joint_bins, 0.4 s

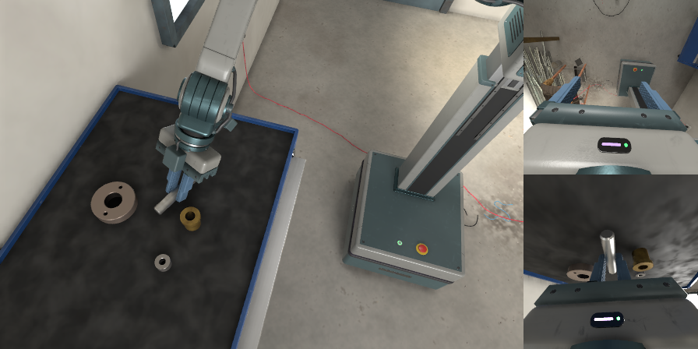R joints -32 106 85 -88 34 30, 550 -732 31, 43 -21 -88, 40 91 -2, 18. L joints -11 147 119 139 -55 19, 451 376 238, 0 0 -100, 0 -100 0, 110. Torso joints 768. Camera 817 -507 635, -50 -11 -86, -27 96 4

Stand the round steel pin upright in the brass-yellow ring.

134 144 130 138 150 58 0 127 129 128 129 128 127 255 128
